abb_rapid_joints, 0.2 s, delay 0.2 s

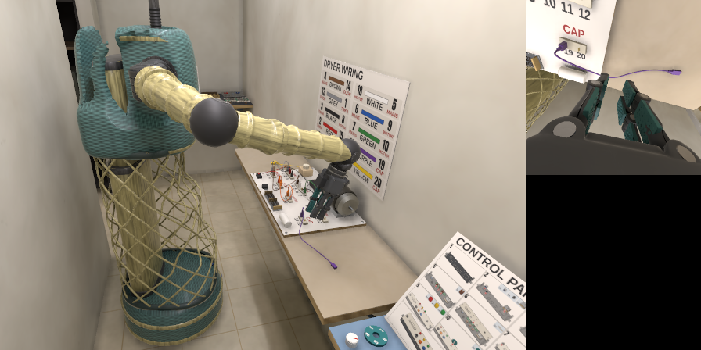R joints 93 62 68 96 96 91 19, 664 -461 974, -35 -9 -93, 24 -97 0, 26. Torso joints 800. Base. Camera 442 -1426 1589, 3 89 -45, 100 -2 3
MoveAbsJ [92.8,61.7,68.5,95.8,96.5,90.8,18.7], vmax, fine, tool0;
g_MoveTo 26.1;
Set_torso [800.4];
Set_base [0.0,0.0,0.0];

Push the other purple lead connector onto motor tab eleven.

MoveAbsJ [92.4,68.1,69.5,94.1,98.8,80.3,45.0], vmax, fine, tool0;
